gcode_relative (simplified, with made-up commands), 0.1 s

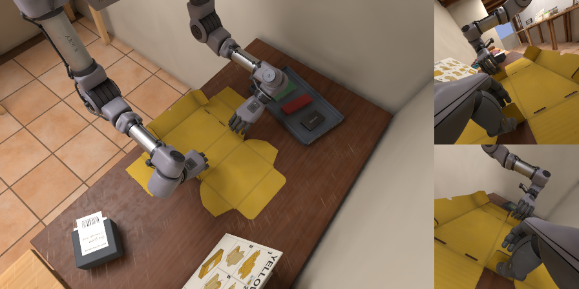R 402 -120 868, -17 19 -97, 2 98 19, 30, tips 15 24 125, 22 69 126, 5 69 125, -13 70 121, -33 70 109. L 397 127 866, -16 -19 -97, -5 98 -19, 30, tips 15 -24 124, 22 -69 125, 5 -69 125, -13 -70 121, -33 -71 110. Base. Camera 730 -384 1769, -31 38 -87, 72 69 5

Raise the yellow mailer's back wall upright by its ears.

T1 G91 G1 X0.0 Y0.0 Z0.0 A0.0 B0.0 C0.0 S27.1
T1 M100 (thumb) -0.1 2.5 0.0
T1 M100 (index) -0.1 -3.1 0.0
T1 M100 (middle) 0.0 -2.3 0.0
T1 M100 (ring) 0.2 -1.0 0.0
T1 M100 (little) -0.3 -2.1 0.0
T2 G91 G1 X0.0 Y0.0 Z0.0 A0.0 B0.0 C0.0 S28.4
T2 M100 (thumb) -0.1 -1.7 0.0
T2 M100 (index) 0.1 1.3 0.0
T2 M100 (middle) 0.0 1.1 0.4
T2 M100 (little) 0.0 2.1 0.0
